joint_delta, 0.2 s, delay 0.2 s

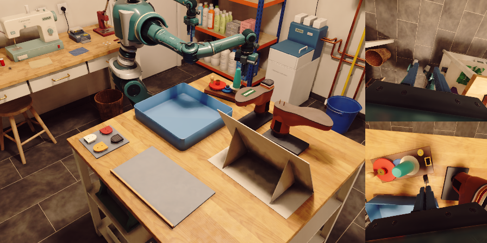R joints 62 76 -46 69 -102 103 -44, 419 -601 199, 0 0 -100, 54 -84 -1, 3. L joints 103 31 -108 96 -80 78 -103, 472 121 162, 0 1 -100, 24 -97 -1, 38. Torso joints 401. Base. Camera -527 -1791 985, 35 72 -60, 90 -44 0

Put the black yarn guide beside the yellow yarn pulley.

R554383485379418494488497 L500500500501500500501500 B500500500
